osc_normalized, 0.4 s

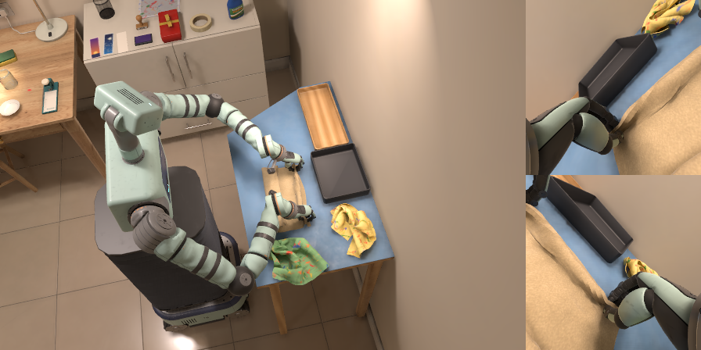R 521 -131 10, 0 1 -100, 100 -1 0, 1, tips 14 36 101, 18 48 103, 3 51 103. L 537 87 11, 0 0 -100, -100 1 0, 1, tips 14 -36 101, 18 -48 103, 4 -51 104. Base. Camera 356 -902 1616, 3 53 -85, 98 -20 -9

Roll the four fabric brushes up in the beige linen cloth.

[-0.005, 0.001, 0.004, 0.000, 0.000, 0.000, 1.00, -0.001, 0.001, 0.003, 0.000, -0.007, -0.002, 0.000, -0.006, -0.002, -0.005, -0.004, 0.005, 0.000, 0.000, 0.000, 1.00, 0.001, -0.001, 0.007, -0.003, 0.004, 0.002, 0.000, 0.016, -0.004, 0.000, 0.000, 0.000]
